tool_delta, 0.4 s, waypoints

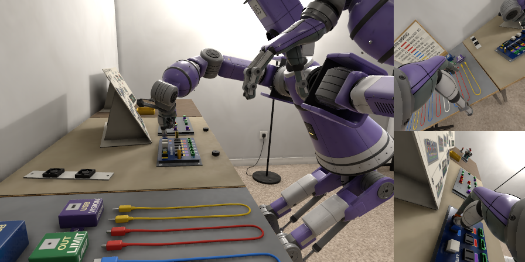R -119 281 955, -1 99 12, 0 -12 99, 0, tips 16 36 124, 17 53 125, 7 45 63, -10 43 56. L 161 58 520, 0 100 0, 99 0 11, 96, tips 15 12 123, 21 -106 124, 4 -106 125, -13 -107 122. Base. Camera 317, 0 26 96, 100 -1 0

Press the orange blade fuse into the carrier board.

R500502484510501490508t500494500i498509500m500501504r500499505 L500500500t500500500m500500500 B500500500
